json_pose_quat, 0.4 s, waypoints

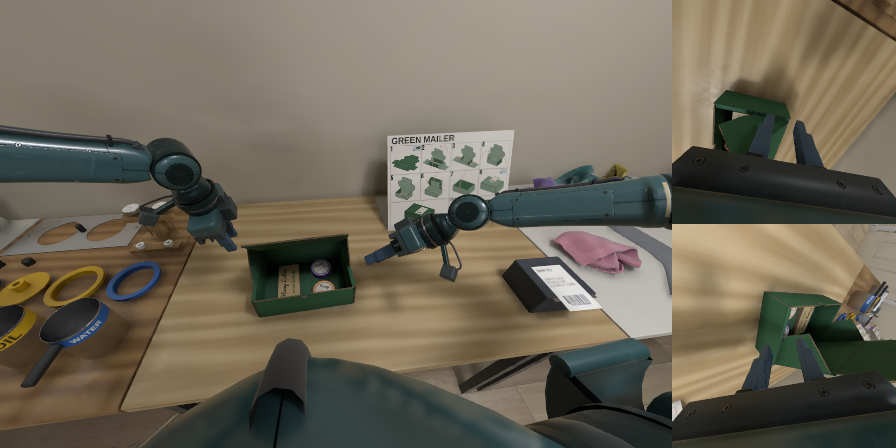R 409 -158 132, 19 69 -70, -46 69 56, 34. L 491 158 166, 16 -7 -98, 99 6 16, 28. Base. Head -10 43. Camera 111 -14 535, 72 -13 -68, -18 -98 0
{"right": {"position": [0.409, -0.158, 0.132], "rotation": [0.177, -0.184, 0.903, 0.345], "gripper": 0.034}, "left": {"position": [0.491, 0.158, 0.166], "rotation": [0.085, 0.684, 0.724, 0.030], "gripper": 0.028}, "base": [0.000, 0.000, 0.000], "head": [-0.176, 0.750]}

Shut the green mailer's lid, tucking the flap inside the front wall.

{"right": {"position": [0.404, -0.154, 0.155], "rotation": [0.013, -0.067, 0.874, 0.482]}, "left": {"position": [0.524, 0.083, 0.153], "rotation": [0.027, 0.908, 0.415, 0.050], "gripper": 0.081}, "head": [-0.173, 0.749]}
